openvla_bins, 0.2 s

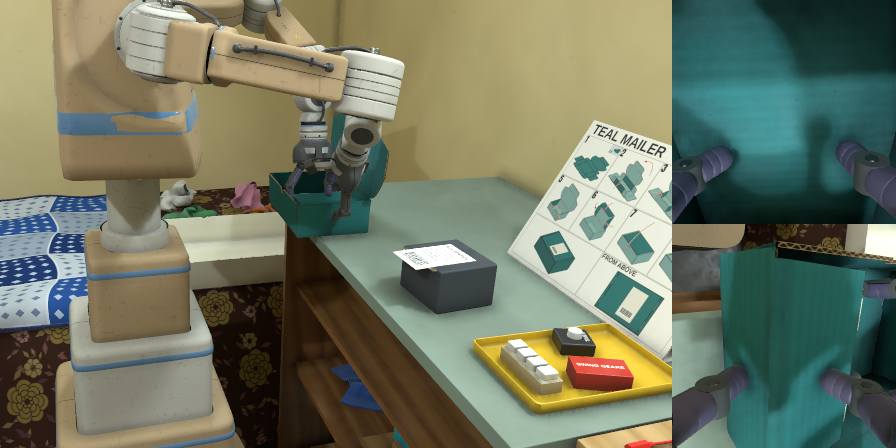R -7 -42 1445, -23 58 78, -24 -82 53, 44, tips 0 -30 146, 0 31 146. L -47 -37 1559, 1 99 15, 94 -6 32, 65, tips 0 41 146, 0 -41 146. Base. Camera 1336, 5 -94 -34

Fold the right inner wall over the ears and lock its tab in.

127 130 131 106 129 121 51 128 128 128 128 128 128 128 128 128 128 128 128 139 128 128 128 128 128 128 128 128 128
